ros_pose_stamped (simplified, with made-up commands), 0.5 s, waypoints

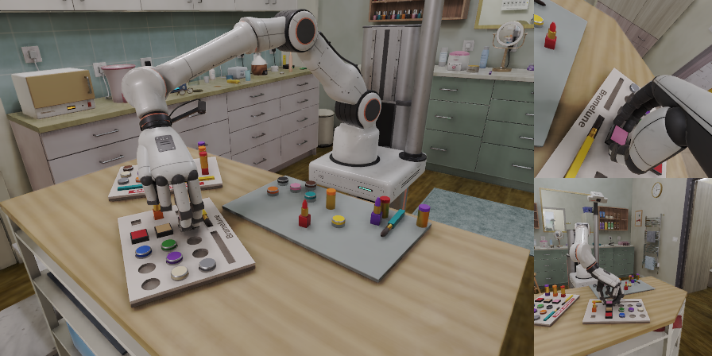R 735 -49 43, -1 0 -100, 41 91 -1, 30, tips 21 41 176, 33 91 178, 8 91 177, -14 61 79, -31 59 72. Base. Camera 1120 524 421, -69 -60 -40, -65 76 -3
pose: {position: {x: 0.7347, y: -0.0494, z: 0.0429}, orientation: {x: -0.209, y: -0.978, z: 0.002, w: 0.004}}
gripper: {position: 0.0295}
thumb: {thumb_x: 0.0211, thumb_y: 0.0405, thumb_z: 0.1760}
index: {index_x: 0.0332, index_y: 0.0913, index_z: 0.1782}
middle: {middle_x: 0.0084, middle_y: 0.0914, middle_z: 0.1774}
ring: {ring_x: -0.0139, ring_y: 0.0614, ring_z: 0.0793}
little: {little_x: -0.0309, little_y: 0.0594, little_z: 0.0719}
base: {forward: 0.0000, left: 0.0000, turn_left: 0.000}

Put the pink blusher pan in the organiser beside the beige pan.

pose: {position: {x: 0.7349, y: -0.0496, z: 0.0378}, orientation: {x: -0.209, y: -0.978, z: 0.002, w: 0.003}}
gripper: {position: 0.0158}
thumb: {thumb_x: 0.0210, thumb_y: 0.0415, thumb_z: 0.1760}
index: {index_x: 0.0333, index_y: 0.0907, index_z: 0.1781}
ring: {ring_x: -0.0141, ring_y: 0.0618, ring_z: 0.0789}
little: {little_x: -0.0301, little_y: 0.0591, little_z: 0.0727}
